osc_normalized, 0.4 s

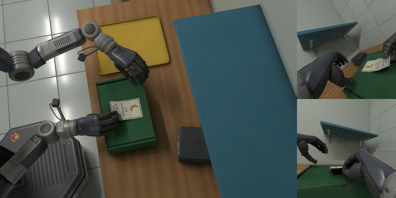R 505 -49 107, 86 24 -46, 51 -44 73, 0, tips 16 41 124, 21 52 124, 4 55 124, -12 53 121, -27 52 109. L 612 51 139, 33 -59 -74, -49 56 -67, 54, tips 15 -12 125, 21 -81 126, 4 -81 125, -13 -82 122, -27 -84 110. Base. Camera 543 -450 1258, 8 35 -93, 97 -25 -1

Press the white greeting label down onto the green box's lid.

[0.000, 0.000, 0.000, 0.000, 0.000, 0.000, 1.00, 0.002, 0.013, -0.003, -0.005, -0.006, -0.001, 0.000, 0.000, 0.000, 0.000, 0.000, 0.000, 0.000, 0.000, 0.000, 0.011, -0.079, -0.004, 0.000, 0.000, 0.000, -0.12, 0.000, 0.000, 0.000, 0.000, 0.000, 0.000, 0.000, 0.000, 0.000, 0.000, 0.000, 0.000, 0.000, 0.000, 0.000, 0.000, 0.000, 0.000]
